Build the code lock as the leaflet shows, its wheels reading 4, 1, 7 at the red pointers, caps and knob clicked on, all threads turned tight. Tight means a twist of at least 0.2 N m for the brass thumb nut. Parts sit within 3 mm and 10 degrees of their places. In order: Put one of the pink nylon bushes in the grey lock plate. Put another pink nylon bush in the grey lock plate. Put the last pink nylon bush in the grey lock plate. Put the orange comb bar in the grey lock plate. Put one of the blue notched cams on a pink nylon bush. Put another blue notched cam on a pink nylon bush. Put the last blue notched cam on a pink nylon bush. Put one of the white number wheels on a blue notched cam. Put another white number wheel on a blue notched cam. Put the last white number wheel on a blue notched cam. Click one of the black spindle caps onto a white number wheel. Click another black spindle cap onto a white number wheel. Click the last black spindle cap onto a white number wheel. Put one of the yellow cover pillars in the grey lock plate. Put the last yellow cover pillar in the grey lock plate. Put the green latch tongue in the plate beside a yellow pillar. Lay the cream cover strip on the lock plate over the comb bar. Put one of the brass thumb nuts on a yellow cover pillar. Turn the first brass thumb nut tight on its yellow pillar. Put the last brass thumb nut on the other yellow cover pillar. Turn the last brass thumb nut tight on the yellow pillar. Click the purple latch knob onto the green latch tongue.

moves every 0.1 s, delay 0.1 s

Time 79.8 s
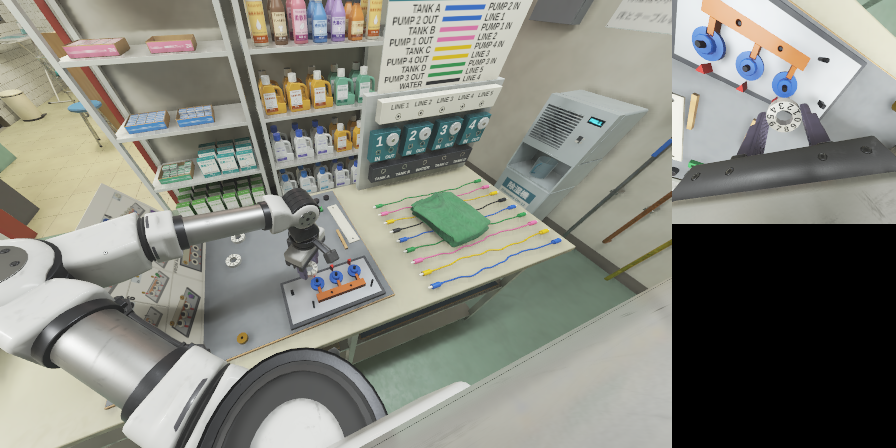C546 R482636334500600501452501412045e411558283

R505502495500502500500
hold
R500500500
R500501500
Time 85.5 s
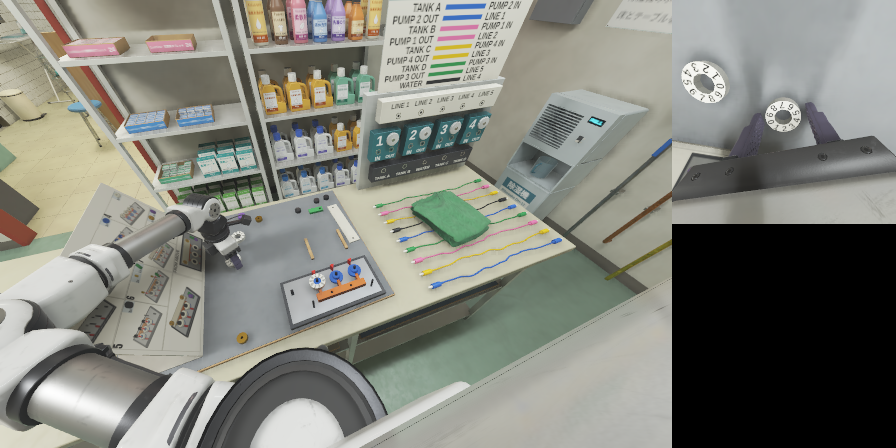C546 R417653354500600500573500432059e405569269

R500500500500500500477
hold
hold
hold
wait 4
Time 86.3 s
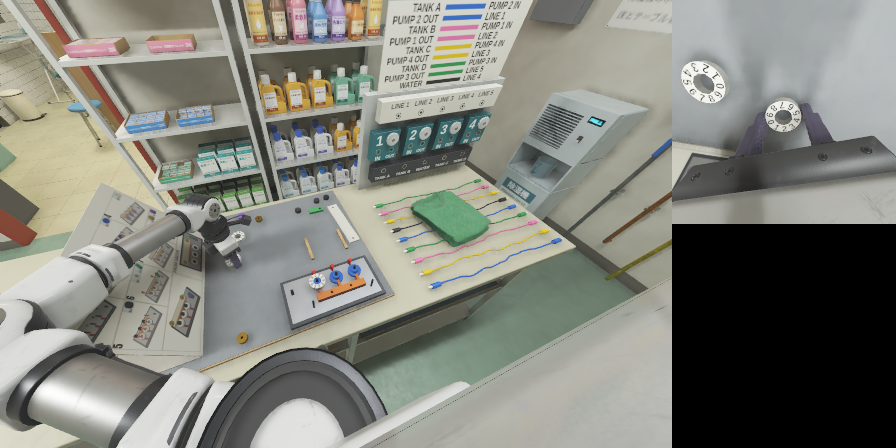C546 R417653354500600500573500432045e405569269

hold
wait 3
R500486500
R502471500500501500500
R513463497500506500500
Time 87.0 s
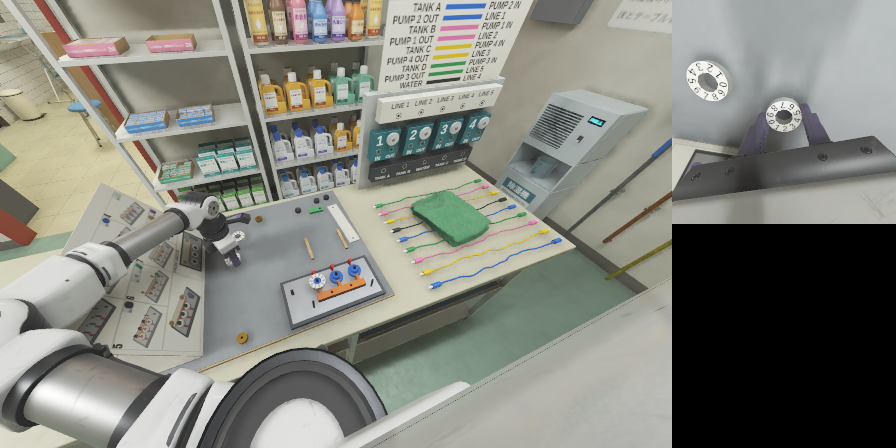C546 R417649354500600500573500432045e405568268

R526466494499511500500
R535475493499515500500
R539485492500517500500
R541492491500518499500
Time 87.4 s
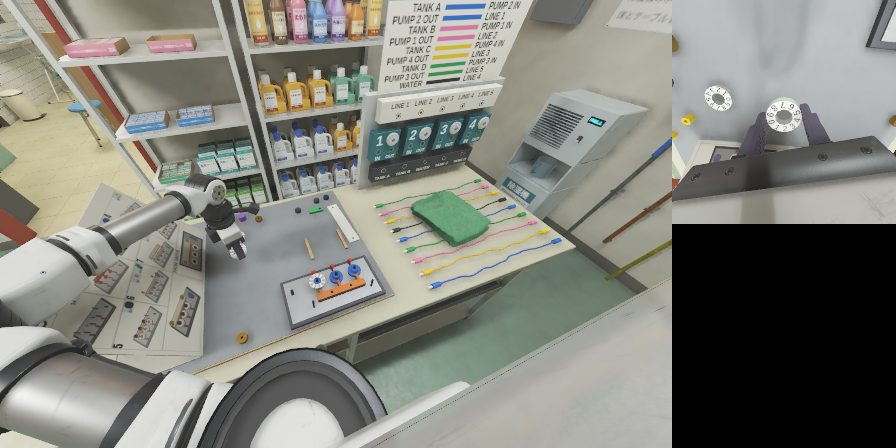C546 R428637352499600500560500420045e406559267

R542495491500518499500
R542498491499518499500
R542499491499518500500
R542500491500518500500
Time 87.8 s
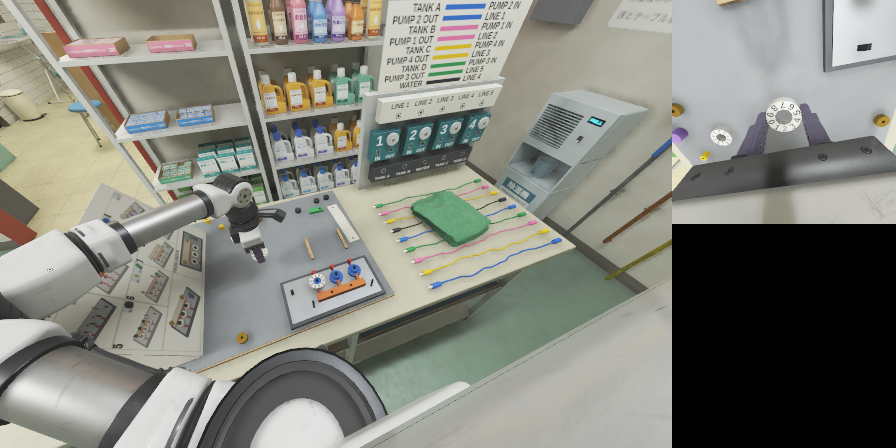C546 R446635348500600500537500407045e407557269

R542500491500518500500
R542500491500518499500
R542500491500518499500
R542500491500518499500
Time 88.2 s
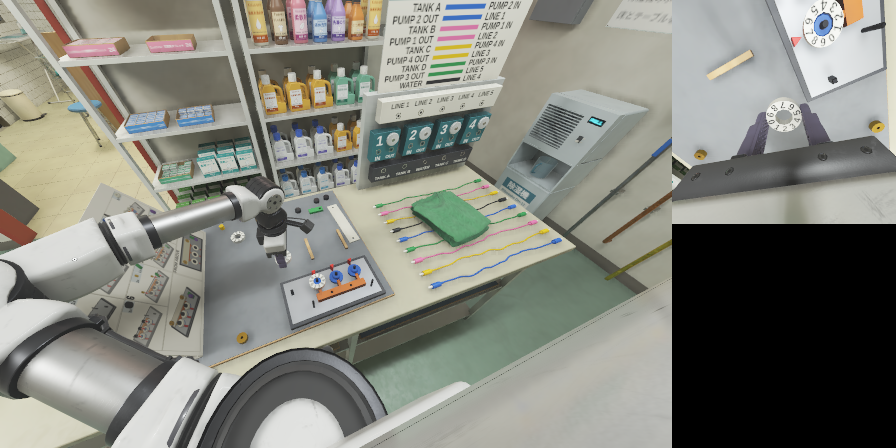C546 R464635344500600500511500401045e409556274

R542500491500518500500
R542500491500518500500
R541500492500518500500
R541501492500518500500
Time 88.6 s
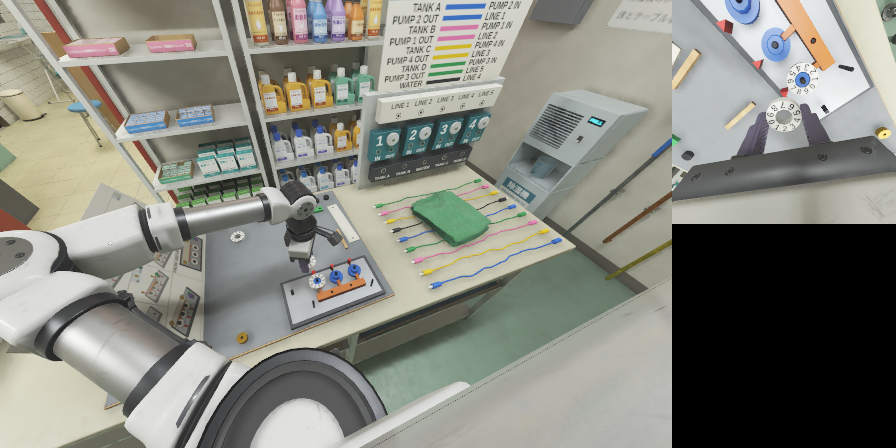C546 R482635340500600501485501401045e412556284

R540502491500518500500
R535503492500516499500
R527504494500512499500
R515503497
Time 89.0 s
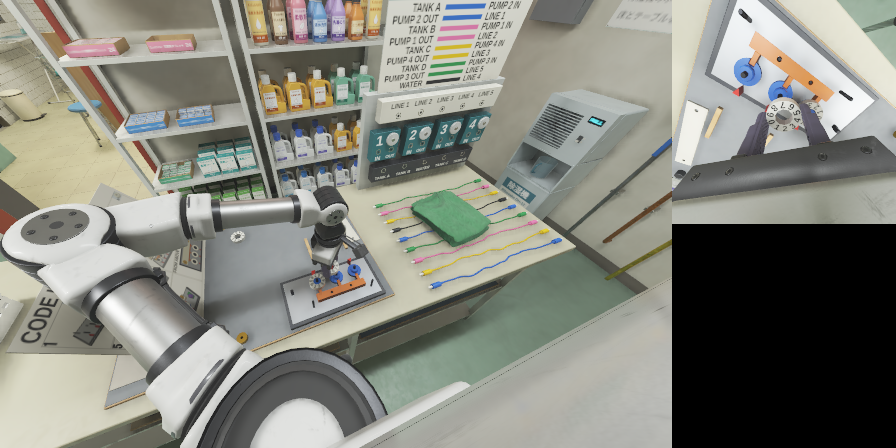C546 R497636337500600501461501408045e418557296

R505501499500502500500
hold
hold
hold
R500507500
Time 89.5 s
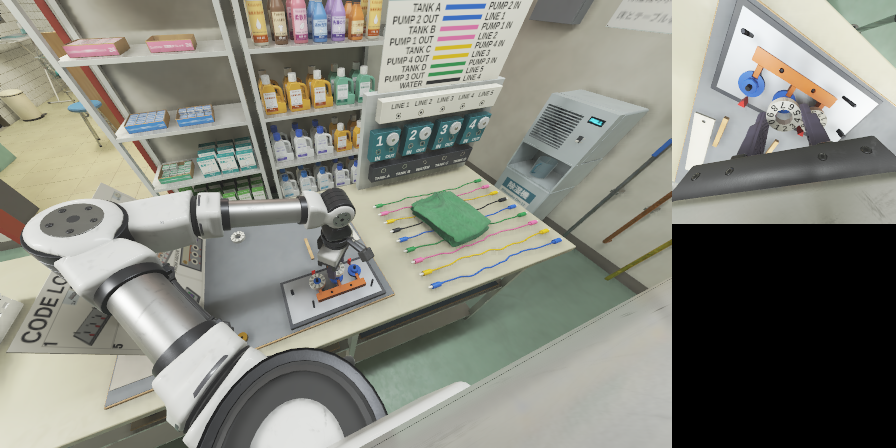C546 R500636336500600501458501409045e420557299

R500514500
R500515500
R500511500
R500508500
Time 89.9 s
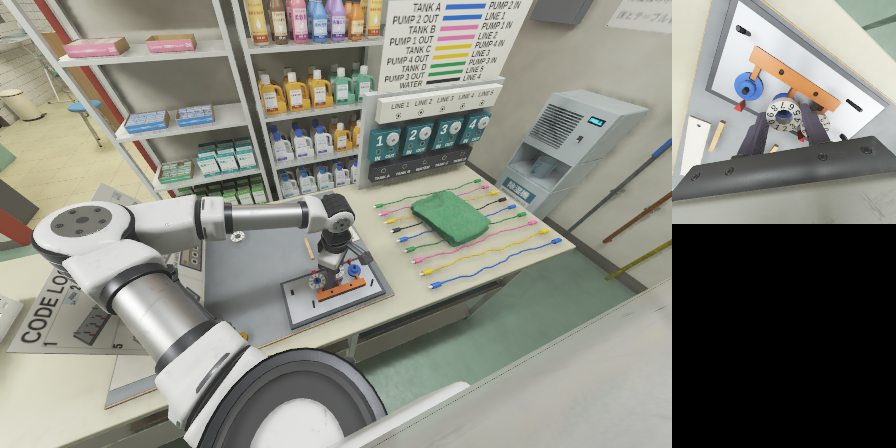C546 R500641336500600501458501409045e420560299

R500507500
R500507500
R500507500
hold
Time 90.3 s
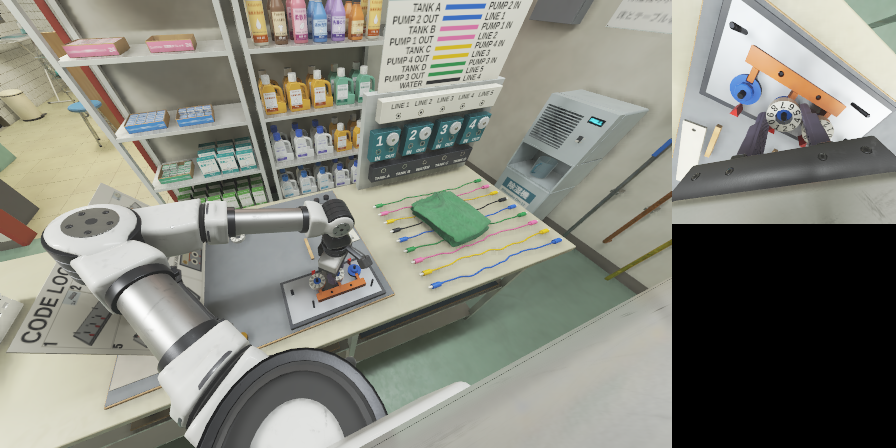C546 R500644336500600501458501409045e420561300

hold
hold
R500501500500500500514
hold
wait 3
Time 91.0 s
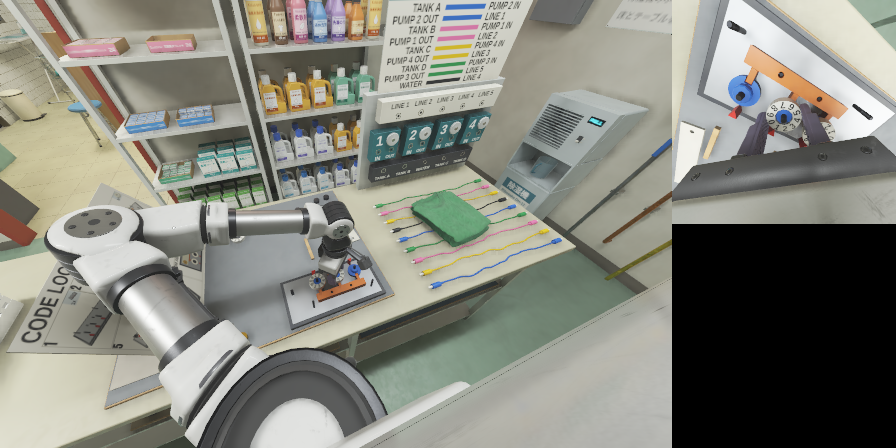C546 R500645336500600501458501409050e420562301

hold
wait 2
R497485502
R492471504500498500500
R476473511500493500500
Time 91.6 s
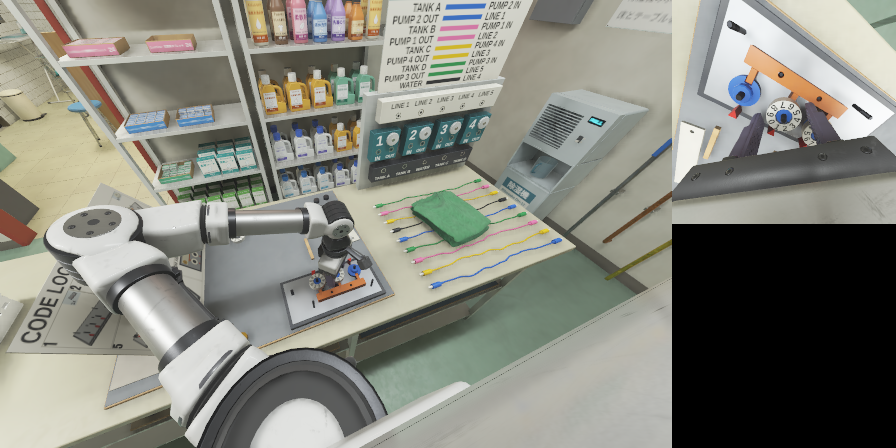C546 R499643336500600501458501409059e420561300

R461484519500488500500e485496474
R452492524499485500500
R450497524499485500500
R450500524500485501500
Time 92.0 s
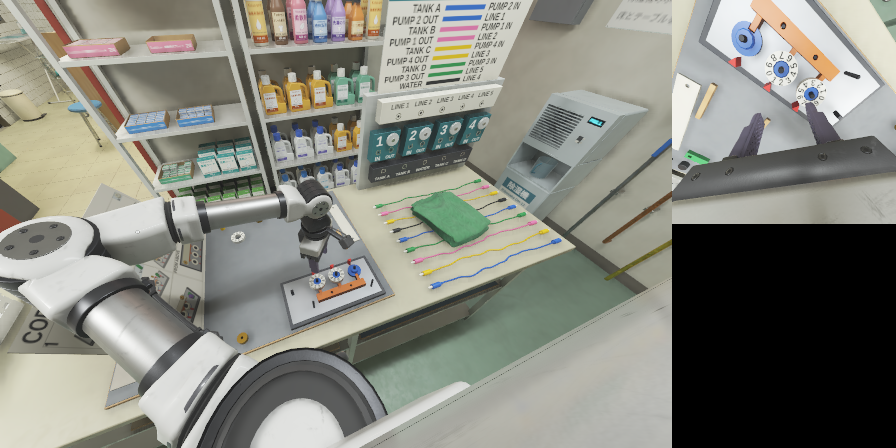C546 R485635343500600500472500404059e415558290

R450501524500485501500
R450500524500485500500
R450500524501485500500
R450500524501485500500
